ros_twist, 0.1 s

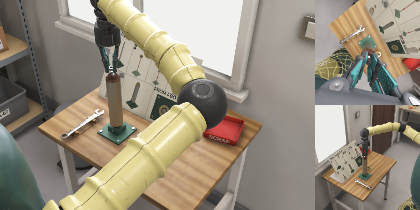R 581 327 307, 0 -1 -100, 86 -51 1, 12. Camera 115 -625 962, 45 65 -62, 83 -56 1

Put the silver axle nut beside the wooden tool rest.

twist: {linear: {x: -0.157, y: 0.000, z: 0.028}, angular: {x: 0.00, y: 0.00, z: 0.00}}
gripper: {position: 0.000}
